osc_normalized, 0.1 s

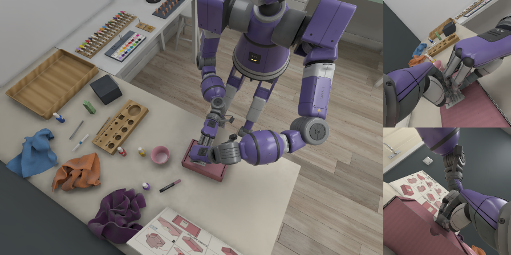R 476 -8 865, 79 5 -61, 59 18 79, 5, tips 14 38 124, 23 57 125, 6 57 126, -10 40 66. L 511 -9 857, 0 -1 -100, -16 99 -1, 13, tips 15 -33 124, 24 -62 126, 7 -61 125, -10 -40 66. Base. Camera 789 129 1700, -41 -26 -88, -51 86 -2

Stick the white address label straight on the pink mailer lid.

[0.000, 0.000, 0.000, 0.000, 0.000, 0.000, 0.90, 0.006, -0.009, 0.002, 0.000, 0.000, 0.000, 0.000, 0.000, 0.000, 0.000, 0.000, 0.000, -0.001, -0.001, -0.006, 0.007, 0.004, -0.036, 0.51, 0.000, 0.000, 0.000, 0.000, 0.000, 0.000, -0.003, -0.006, 0.001, 0.000, 0.000, 0.000, 0.000, 0.000, 0.000]
